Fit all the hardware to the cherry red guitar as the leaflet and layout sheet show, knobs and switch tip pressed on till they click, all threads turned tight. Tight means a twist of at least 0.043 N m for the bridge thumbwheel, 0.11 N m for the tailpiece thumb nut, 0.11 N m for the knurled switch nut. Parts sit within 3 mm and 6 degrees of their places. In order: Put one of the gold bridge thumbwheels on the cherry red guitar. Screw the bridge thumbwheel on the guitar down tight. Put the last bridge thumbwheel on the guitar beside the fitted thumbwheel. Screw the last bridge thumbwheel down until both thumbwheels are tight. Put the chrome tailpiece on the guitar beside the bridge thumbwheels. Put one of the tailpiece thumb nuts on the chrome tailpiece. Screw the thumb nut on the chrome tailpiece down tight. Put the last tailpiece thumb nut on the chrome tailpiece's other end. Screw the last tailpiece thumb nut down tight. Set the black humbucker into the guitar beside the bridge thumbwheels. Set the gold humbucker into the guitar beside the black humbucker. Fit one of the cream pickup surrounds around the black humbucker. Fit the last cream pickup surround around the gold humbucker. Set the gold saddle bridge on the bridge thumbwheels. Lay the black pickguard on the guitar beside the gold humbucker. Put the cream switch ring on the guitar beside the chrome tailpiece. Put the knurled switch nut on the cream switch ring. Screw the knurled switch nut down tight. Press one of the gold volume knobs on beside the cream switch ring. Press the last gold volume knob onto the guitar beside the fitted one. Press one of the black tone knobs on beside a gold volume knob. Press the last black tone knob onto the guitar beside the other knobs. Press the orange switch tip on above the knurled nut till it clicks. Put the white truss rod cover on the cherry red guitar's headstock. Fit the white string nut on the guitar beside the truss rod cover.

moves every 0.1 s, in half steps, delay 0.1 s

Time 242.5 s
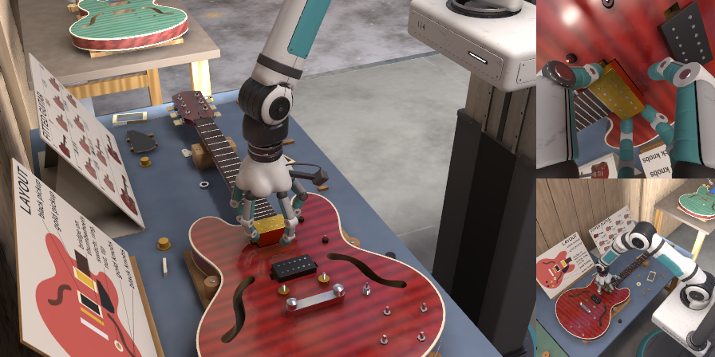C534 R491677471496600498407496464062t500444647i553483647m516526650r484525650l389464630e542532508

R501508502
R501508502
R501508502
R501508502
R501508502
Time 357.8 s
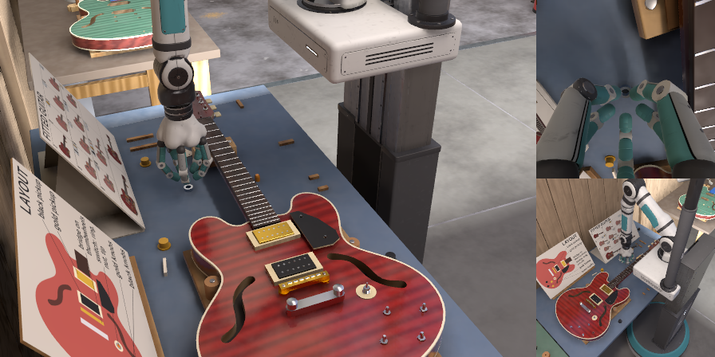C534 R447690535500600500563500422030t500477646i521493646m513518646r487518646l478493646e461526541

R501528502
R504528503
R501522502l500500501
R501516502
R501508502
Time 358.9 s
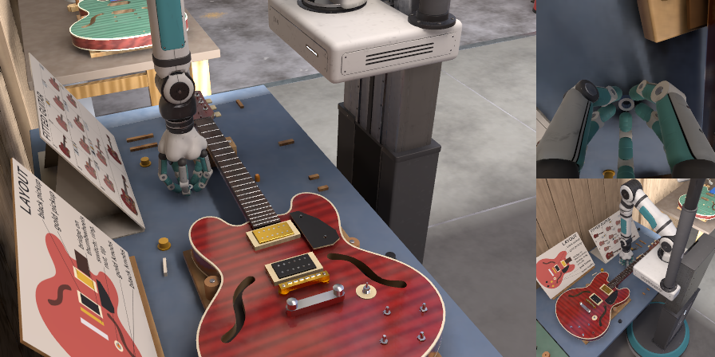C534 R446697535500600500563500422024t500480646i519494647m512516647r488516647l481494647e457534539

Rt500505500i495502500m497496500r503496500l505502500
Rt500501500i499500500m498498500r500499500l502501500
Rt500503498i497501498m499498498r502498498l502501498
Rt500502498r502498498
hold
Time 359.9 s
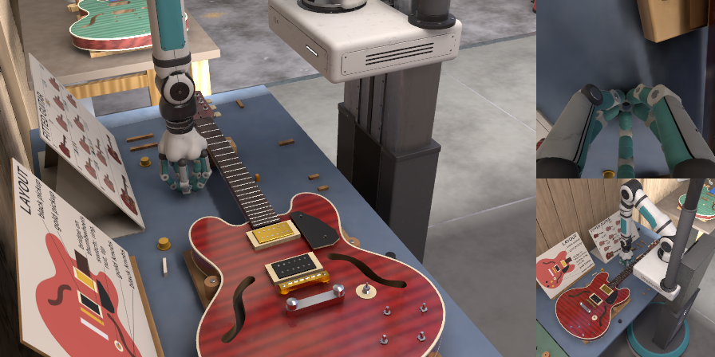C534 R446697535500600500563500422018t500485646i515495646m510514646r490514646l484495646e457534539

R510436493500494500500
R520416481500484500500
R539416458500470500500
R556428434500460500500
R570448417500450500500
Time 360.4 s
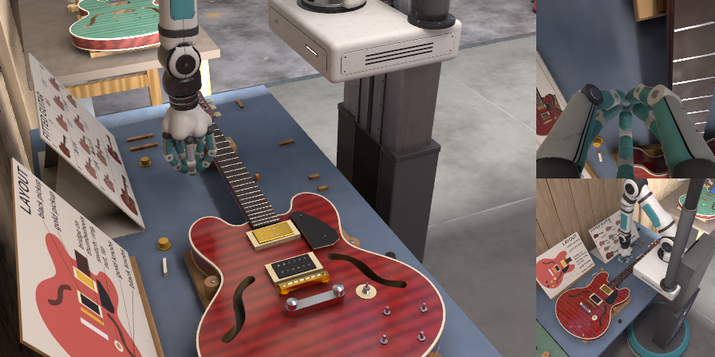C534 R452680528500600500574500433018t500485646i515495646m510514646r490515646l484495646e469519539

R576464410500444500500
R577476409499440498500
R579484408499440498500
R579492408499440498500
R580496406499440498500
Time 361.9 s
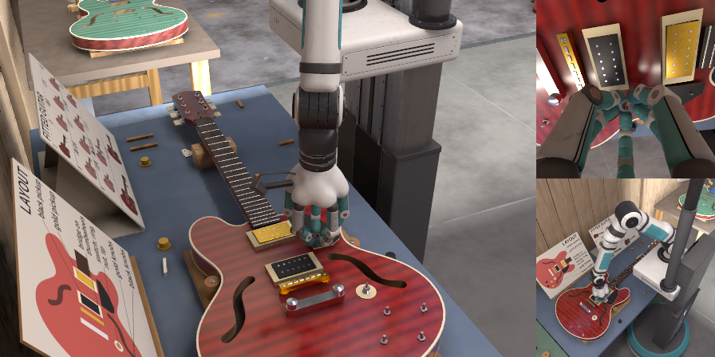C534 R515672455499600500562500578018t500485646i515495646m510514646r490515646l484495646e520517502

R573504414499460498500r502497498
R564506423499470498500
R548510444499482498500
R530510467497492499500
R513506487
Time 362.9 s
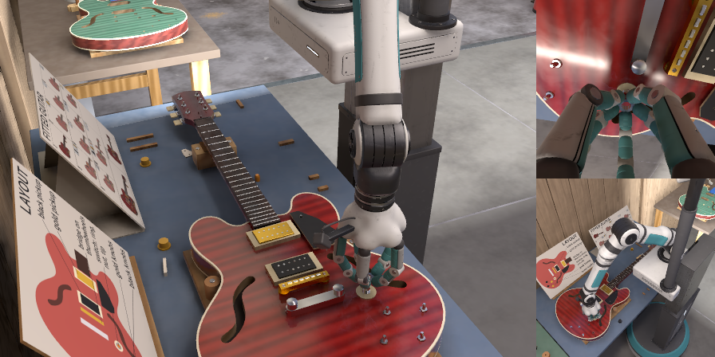C534 R533675434500600500536500593018t500485646i515495646m510514646r490514646l484495646e531528493

R499506503
R499508503
R499510503
R499510503
R499508503
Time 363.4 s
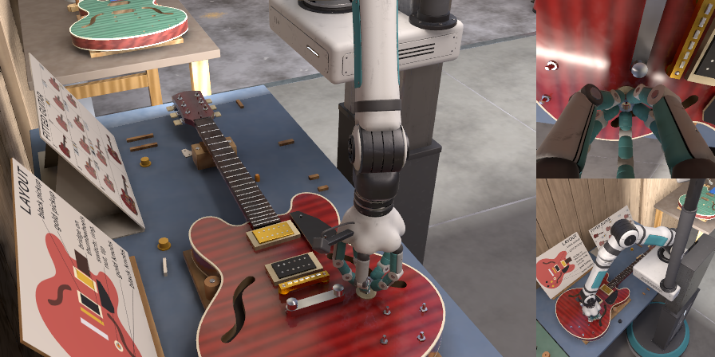C534 R533677434500600500537500593018t500485646i515495646m510514646r490514646l484495646e531530492

R501508502
R501510502
R501510502m498499500
R499508503
hold
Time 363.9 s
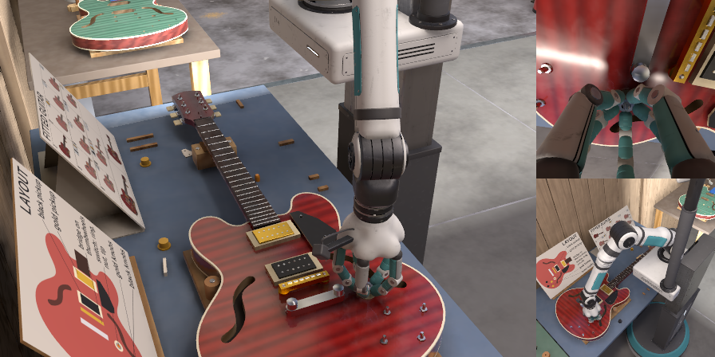C534 R533680434500600500537500593018t500485646i515495646m510514646r490514646l484495646e531532490

hold
Rm499498499
R500500500
hold
R499498503500504500500t500501500
R499498503500520500500
R502500504500540500500
R502500504500570500500
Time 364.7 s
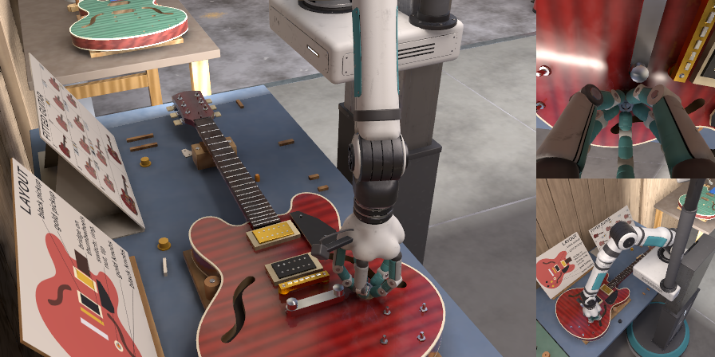C534 R533681434500600500542500591018t500485646i515495646m510514646r489514646l484495646e531532490

R500498504500592500500
R499498503500604500500i498503500
R501500502500606500500
R501500502500606500500t500502499i498503499l502499500
R501498502499606498500
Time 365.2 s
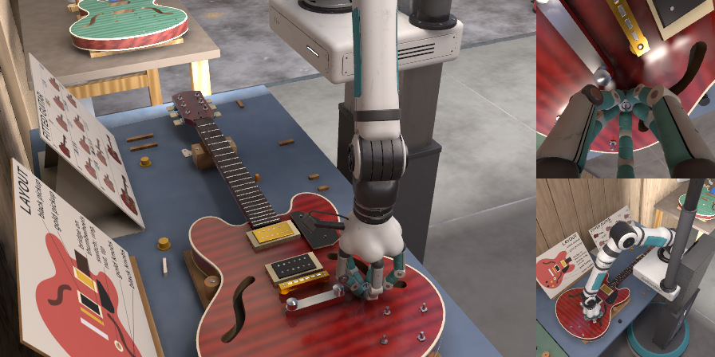C534 R533681434500600500595500532018t500484646i515494647m510514646r490514646l484495646e531532490

R501498502499606498500
R501500502500606500500
R501500502500606500500
R501498502500606500500
R501498502500606500500
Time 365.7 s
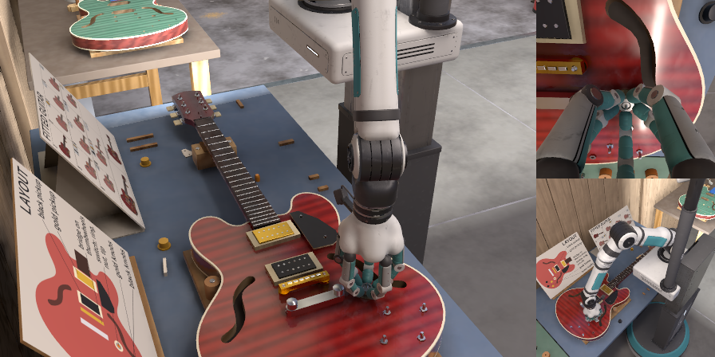C534 R533681434500600500580500439018t500484646i515494647m510514646r490514646l485494647e531532490

R500498500500606500500
R500500500500606500500r501498500l501500499
R500498500500608500500
R500498500500608500500
R500500500500606500500
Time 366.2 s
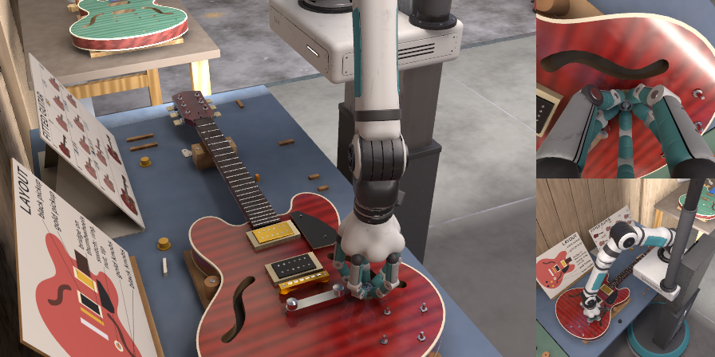C534 R533681434500600500494500400018t500484646i516494647m510514646r490514646l484494646e531532490

R498500501500606500500
R498498501498606501500
R498500501498606501500
R498500501499606498500
R499498503499606498500
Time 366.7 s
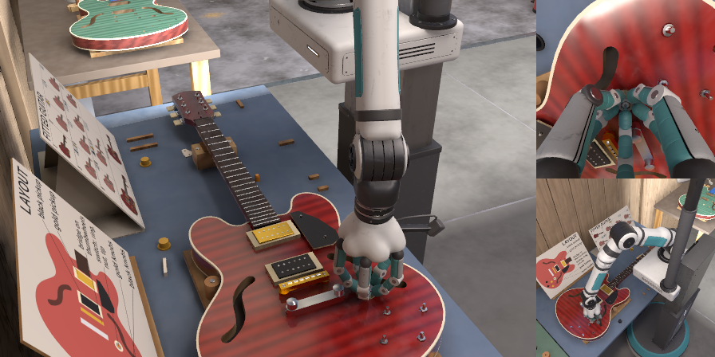C534 R534681434500600500414500449017t500484646i516494647m510514646r490513647l484494646e531532490

R499498503500606500500
R499500503500606500500
R499500503500606500500
R499498503500606500500
R499500503500590500500
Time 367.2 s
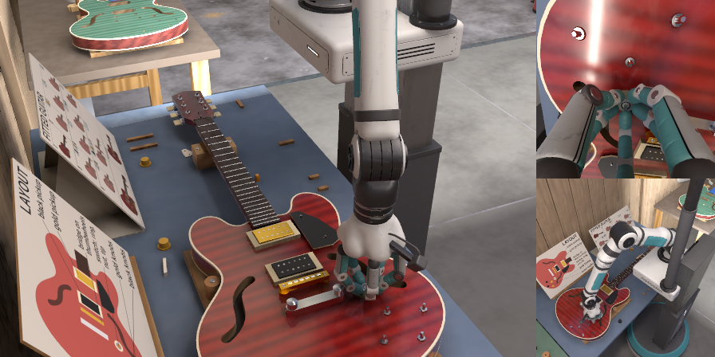C534 R534681434500600500410500543017t500484646i516495647m510513646r490514647l484494646e531532490

R499500503500570500500i497501498m500499499l502501499
R499498503500540500500
R499498503500516500500
hold
hold
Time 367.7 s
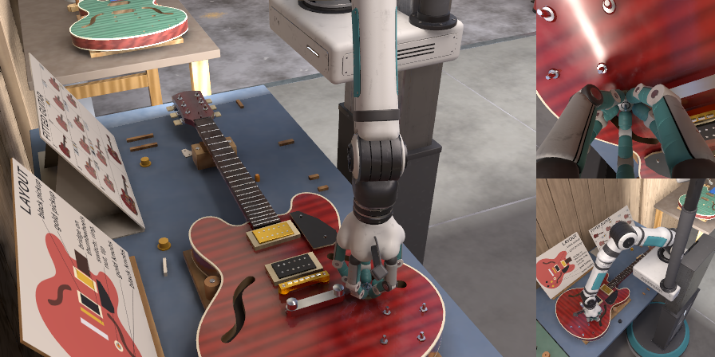C534 R533681434501600500444500583017t500484646i515494646m510513646r490514647l484495646e531532490

R499498503500496500500i498502499m499500500l502500499
R499498503500490500500t500501500i499501500r501499500l501500500
R499498503500474500500t500499500i501500500m501500500r500501500l499500500
R499496503500456500500m501500500
R499494503498428501500t500499500m501501500r499501500l499500500
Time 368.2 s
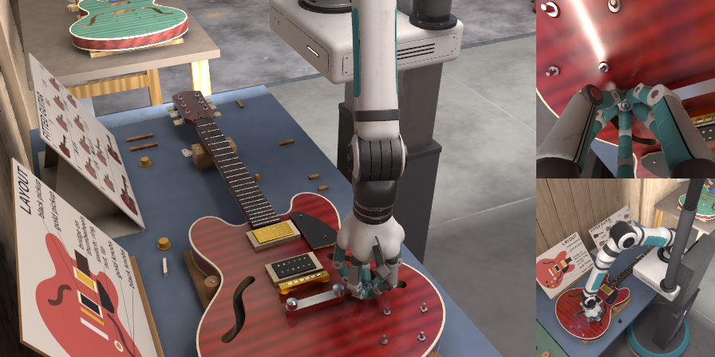C534 R533681434501600500437500577018t500484647i516494647m510514646r489514647l484494647e531532490

R501492502498404501500t500499500i501499500m501502500r499501500l498500500
R501490502500394500500i502499500l498499500
R501490502500392500500r499501500
R499492503500392500500t500498500
R499492503500390500500i501500500
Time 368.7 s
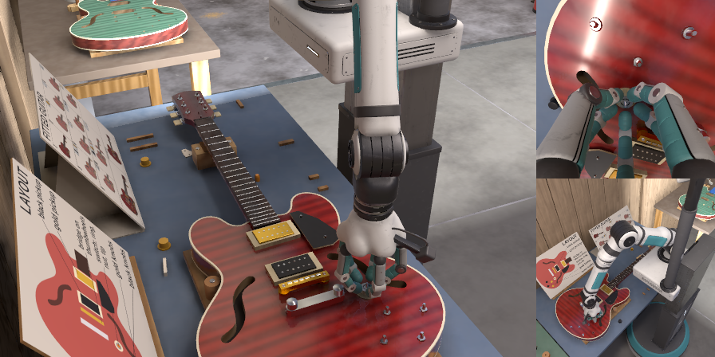C534 R533679434500600500400500505022t500482647i517493646m511515646r488515647l482494646e531531491

R501494502500390500500
R501496502500392500500m500501501
R501498502500392500500
R499498503500392500500
R499498503500390500500i501501500
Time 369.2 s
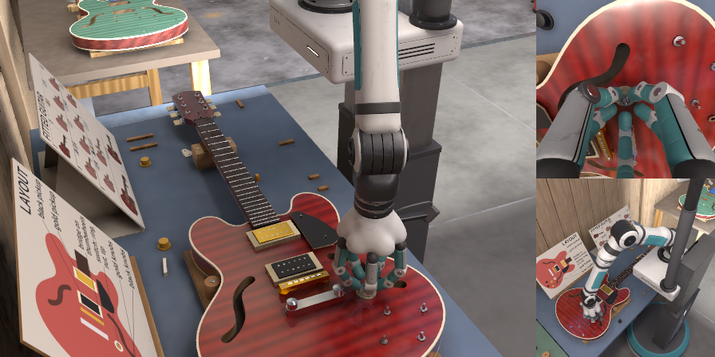C534 R533678434500600500442500418024t500480647i518493646m512516647r488516647l481494646e531530491

R499498503500390500500
R501498502500392500500
R501500502500392500500
R501500502500390500500
R499500503500390500500
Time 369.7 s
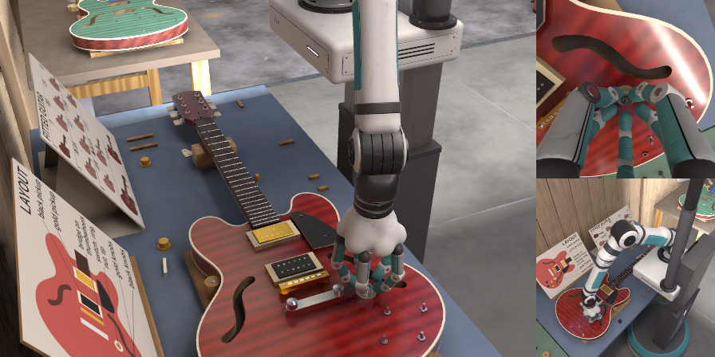C534 R533678434500600500538500407024t500480647i519494646m512516647r488516647l481494646e531530491

R499502503500392500500
R499504503500392500500
R501504502498390501500
R501504502498390501500
R501506502500392500500
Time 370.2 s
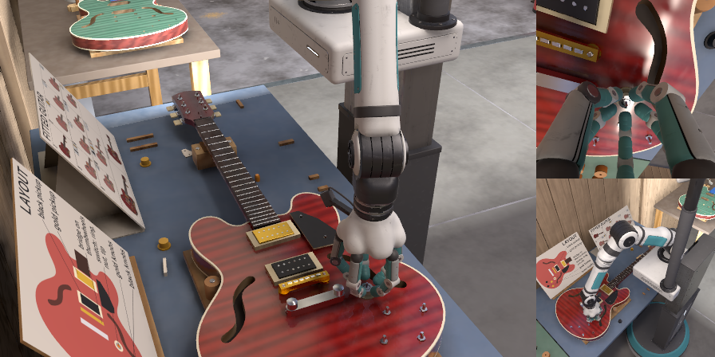C534 R533679434500600500598500482024t500480647i519494646m512516647r488516647l481494646e531531491

R501506502500392500500
R499504503500394500500
R499502503500414500500
R499500503499440498500
R501498502499468498500
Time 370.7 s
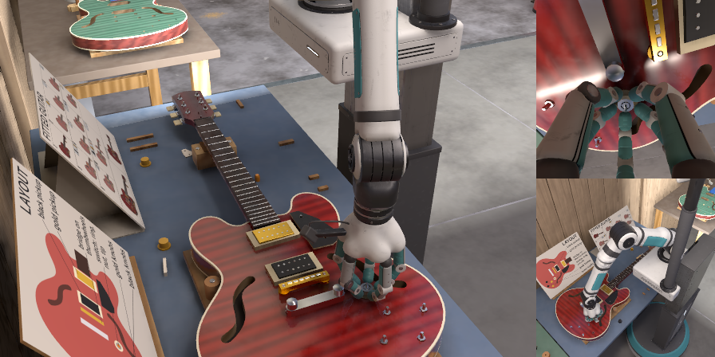C534 R533681434500600500572500569024t500480647i519494646m512516647r488516647l481494646e531532490

R501498502500488500500
hold
hold
R499498503498506501500t500504500i498500500m498497500r503497500l503501500
R499498503498514501500t500506500i496501500m497496500r504496500l504502500
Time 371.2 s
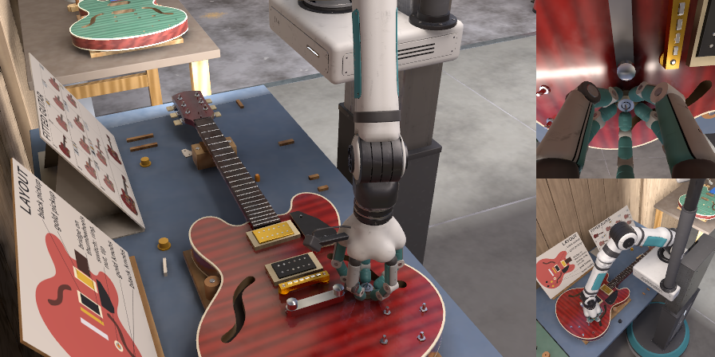C534 R533681434500600500561500579024t500480647i519494646m512516647r488516647l481494646e531533490

R499498503500532500500m497495500r504496500l504502500
R501498502500552500500t500501499i496501500r501499499l504502500
R501498502500576500500t500503498i499500499m498497498r502496498l502501499
R501500502500596500500t500506497i495502497m495495496r504492495l506501497
R499500503500604500500l506501496
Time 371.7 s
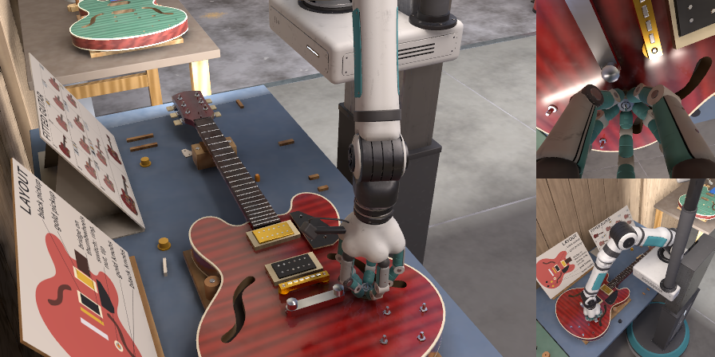C534 R533681434500600500587500550018t500483647i516494647m511513648r490514647l484495647e531532490

R499498503500606500500i495503497
R499498503500608500500l505500497
R501498502500608500500i496503498m495496497
R501498502500608500500m494496497
R501498502500606500500
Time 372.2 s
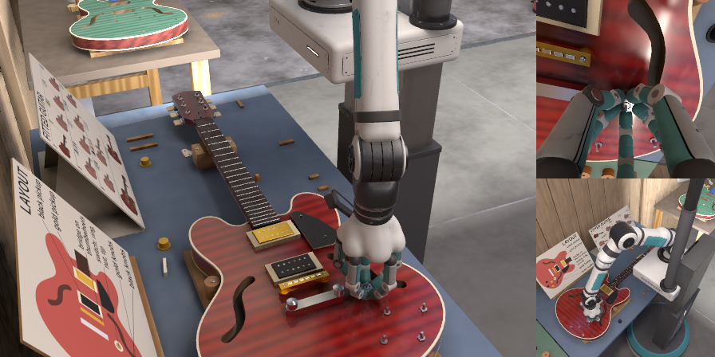C534 R533681434500600500590500456016t500484647i515494646m510512647r491513647l485495646e531532490

R501498502500606500500
R499498503500608500500
R498498501499608498500
R499498503499608498500
R499498503500606500500
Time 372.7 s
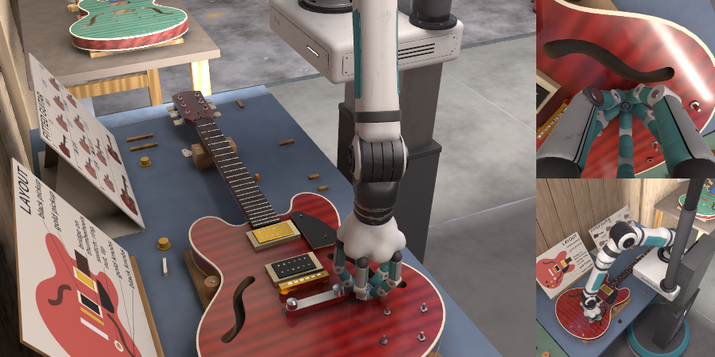C534 R533681434500600500513500401016t500484647i515494646m509513647r490513647l485495646e531533490

R501498502500606500500
R501498502500608500500
R499498503500608500500
R499498503500606500500i497504498m496496497r502493497l506500498
R499498503500608500500
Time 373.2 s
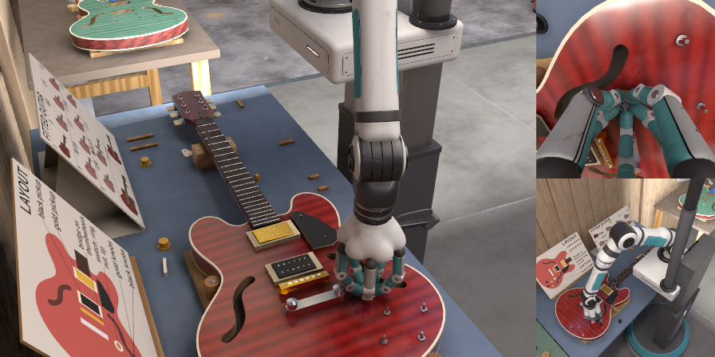C534 R533681434500600500425500434016t500484647i515494646m509513647r491514647l485495646e531532490

R499498503500608500500
R499498503500608500500
R499498503500606500500
R499498503500606500500
R501498502500606500500
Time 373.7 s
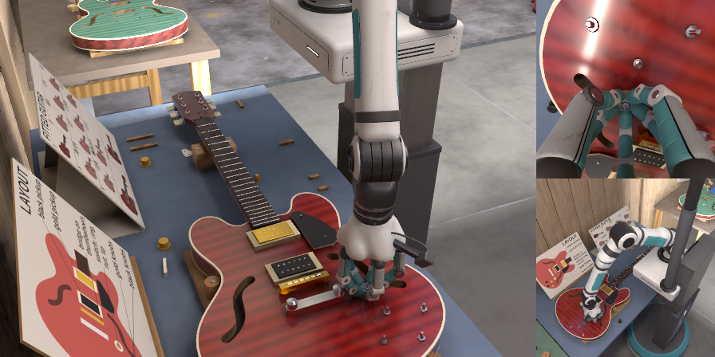C534 R533681434500600500404500526016t500484647i516495646m509513647r490513647l485495647e531532490

R501498502500590500500
R499498503500566500500
R499498503498538501500t500506497i496502498
hold
R501498502500502500500
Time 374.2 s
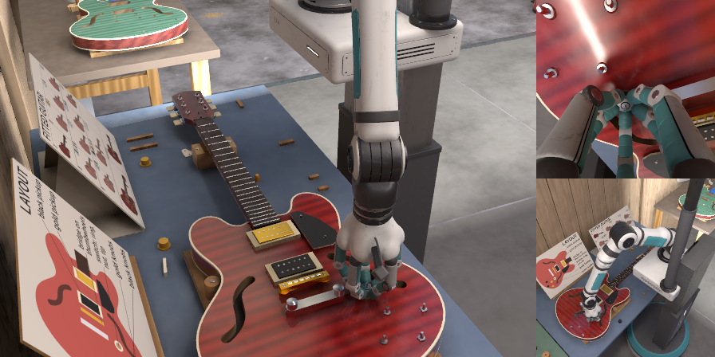C534 R533681434500600500443500582016t500484647i515495646m509513647r490513647l485495647e531532490

hold
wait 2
Rl506502497
Rt500504498i497501499m497497498r502495498l504501498
R499498503500496500500t500501499i499500499m499499499r501499499l501500499
R499498503500488500500t500499500i501500500m500501500r500501500l500499500
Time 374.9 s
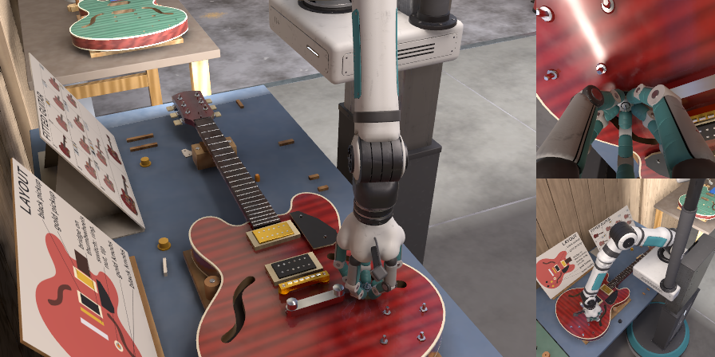C534 R533681434500600500444500583017t500484647i516495646m509513647r490513647l485495647e531533490

R501498502500474500500r500501500l499499500
R501496502498454501500t500499500i501500500m501501500r500501500
R499492503498426501500i501499500r499501500l499500500
R499490503500404500500t500497500i503499500m503502500r498503500l497499500
R499490503500394500500i502499500
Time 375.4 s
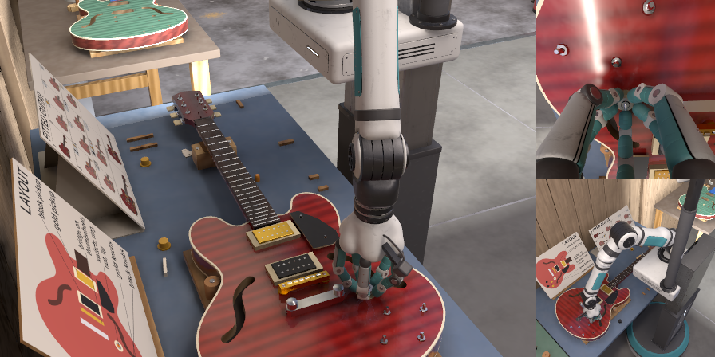C534 R533680434500600500414500551020t500482647i517494646m510515647r489515647l483494647e531532490

R501490502500390500500i501500500m502502500r499502500l498500500
R501490502500390500500
R501492502500392500500
R499494503500392500500t500500499
R499496503500390500500r500499500
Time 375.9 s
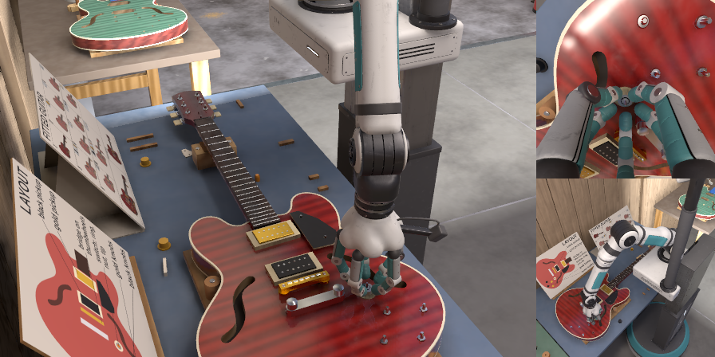C534 R533678434500600500411500455026t500479648i518494646m512517647r488517647l481494647e531530491

R499498503500390500500i501500501
R499498503500392500500m500499500
R501498502500392500500r501500499
R501498502500390500500
R501498502500390500500
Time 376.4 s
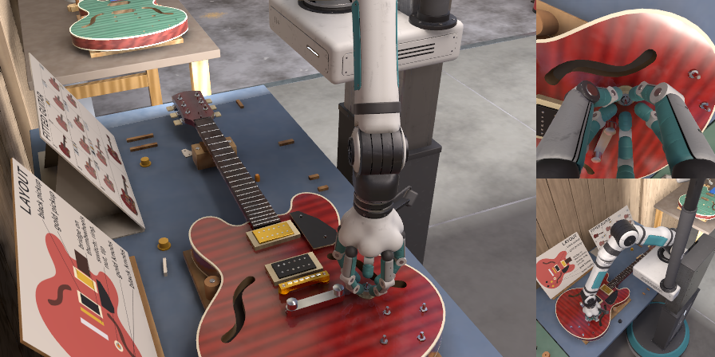C534 R533678434500600500490500400025t500480647i519494647m512516647r488516647l481494647e531530491

R499498503500392500500
R499500503500392500500
R499500503500390500500
R501502502500390500500
R501504502498392501500
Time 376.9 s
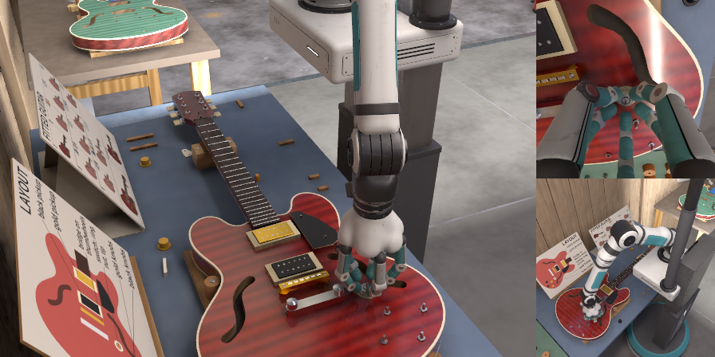C534 R533678434501600500579500439024t500480647i519494647m512516647r489516646l481494647e531531491

R501506502498392501500
R499506503500390500500
R499504503500390500500
R501504502498392501500
R501504502498396501500
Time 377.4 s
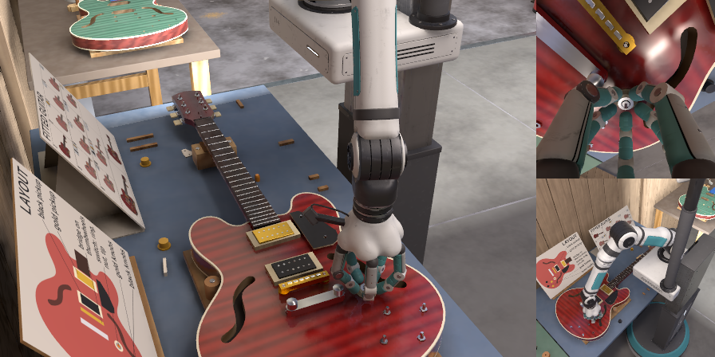C534 R533680434500600500594500534024t500480647i519494647m512516647r489516646l481494647e531532490

R501502502500416500500
R499500503500442500500
R499498503500470500500
hold
hold
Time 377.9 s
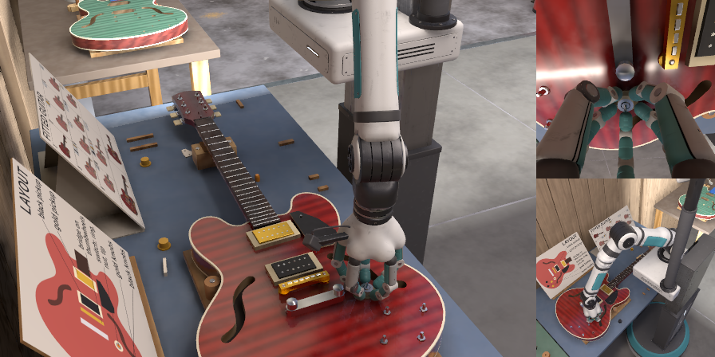C534 R533681434500600500562500579024t500480647i519494647m512516647r489516646l481494647e531532490

hold
R501498502500506500500t500503500i496501500m497497500r501497500l504501500
R501500502500514500500t500505500i494502500m496496500r502496500l505502500
R499500503500532500500t500505500m496496499
R499498503500550500500t500505500i496501499m499499499r503496500l504502499
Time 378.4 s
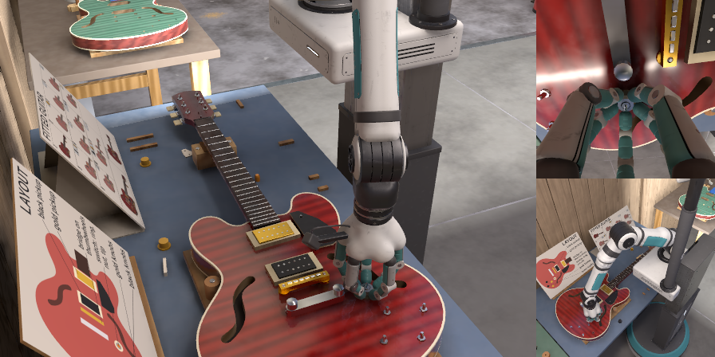C534 R533681434500600500567500574019t500483647i517495648m510514647r490514647l484495647e531533490

R501498502500576500500t500503498i495502497m496495497r502497498l505501497
R501498502500596500500r502496497
R501498502498606501500i495502497m496494497l505501497
R499498503498606501500t500503498i495503497m496495497r502496497l505501497
R499498503500606500500l506501497
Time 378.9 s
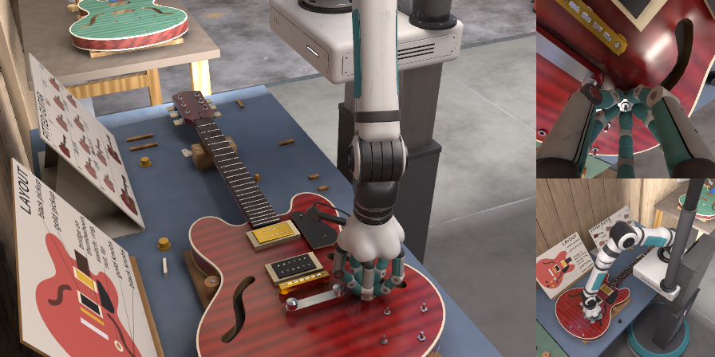C534 R533681434500600500600500504017t500483646i515495647m510513647r491514646l485495647e531532490

R500498500500608500500i495503497
R500498500500608500500
R501498502500608500500
R499498503500608500500
R499498503500606500500
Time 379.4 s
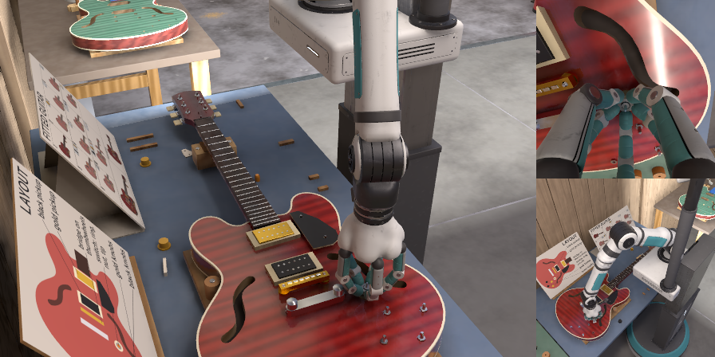C534 R533681434500600500558500419017t500483646i515495647m509513647r491513646l485495646e531533490

R499498503499606498500
R499498503499608498500
R499498503500608500500
R501498502500606500500t500504498i495504497r501496498
R501498502500606500500
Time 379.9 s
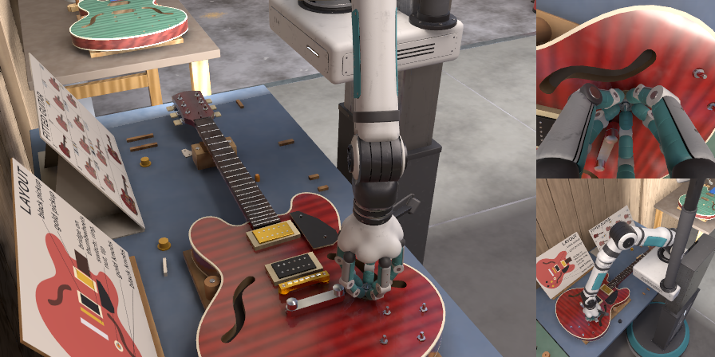C534 R533681434500600500465500406017t500483646i515495647m510513647r491513646l485495646e531532490

R499498503500608500500
R499498503500608500500r498495499l506500497
R499498503500608500500i496503498r499496499
R499498503500608500500i496503497m497495497r500495498
R499498503500608500500l506502497
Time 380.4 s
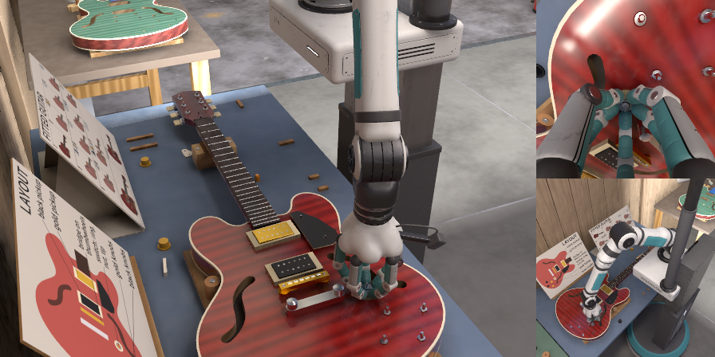C534 R533681434500600500402500478017t500483646i515496647m509513647r490513646l485494647e531532490

R499498503500606500500
R501498502500606500500r500496499
R501498502500606500500
R501498502499590498500i497502499m497497498r500497499l506500497
R501498502499566498500i496501498m497495497r501496498l507501497
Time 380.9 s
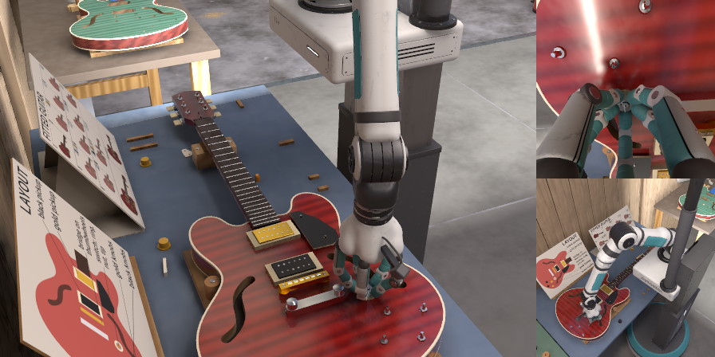C534 R533681434500600500426500568017t500483646i515496646m509513646r490513646l484495647e531533490

R501498502500538500500
Ri496501498m498496497l506501497
Rt500503498i497501499m498496498r500497499l505501497
hold
Rt500502499i498501499m498497499r500498499l504501498
R501498502498496501500t500501500i499500500m499499500r500499500l502500500
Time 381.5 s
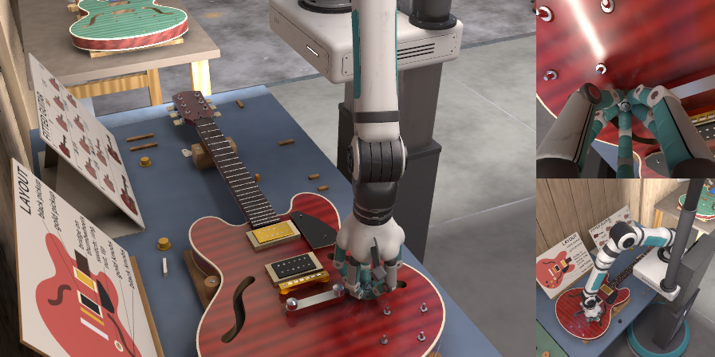C534 R533681434500600501444500583017t500483646i515496646m509513646r490513646l485495646e531533490

R501498502498492501500t500500501i500500499m500500499r500500499l500500501
R501496502500478500500t500499500i501500500m500500499r499500500l499500500
R499494503500460500500t500499500m501500500r499501500
R499492503500432500500t500498499i501499500m501501500l499500499
R499488503500410500500l498499500
